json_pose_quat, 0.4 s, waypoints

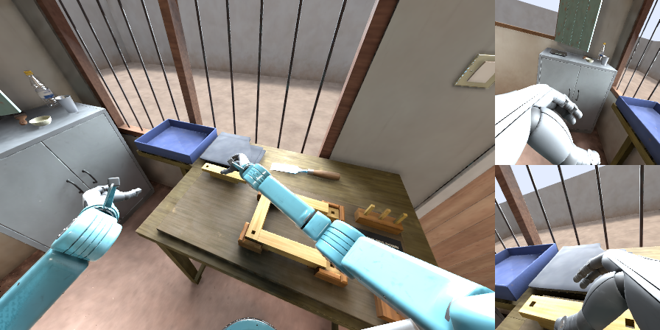R 669 -4 93, 41 71 -57, 86 -50 0, 60, tips 15 9 124, 21 84 125, 4 84 126. L 505 299 190, 79 -21 -57, -26 -97 0, 56, tips 15 -11 124, 21 -82 126, 4 -82 126. Base. Head -9 43. Camera 147 -12 577, 72 -11 -68, -15 -99 0
{"right": {"position": [0.669, -0.004, 0.093], "rotation": [0.229, -0.769, -0.442, -0.400], "gripper": 0.060, "thumb": [0.015, 0.009, 0.124], "index": [0.021, 0.084, 0.125], "middle": [0.004, 0.084, 0.126]}, "left": {"position": [0.505, 0.299, 0.190], "rotation": [0.059, 0.879, -0.117, 0.458], "gripper": 0.056, "thumb": [0.015, -0.011, 0.124], "index": [0.021, -0.082, 0.126], "middle": [0.004, -0.082, 0.126]}, "base": [0.000, 0.000, 0.000], "head": [-0.151, 0.749]}

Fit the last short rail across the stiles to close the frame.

{"right": {"position": [0.675, 0.007, 0.040], "rotation": [0.228, -0.770, -0.442, -0.400]}, "left": {"index": [0.021, -0.083, 0.126], "middle": [0.004, -0.083, 0.126]}}
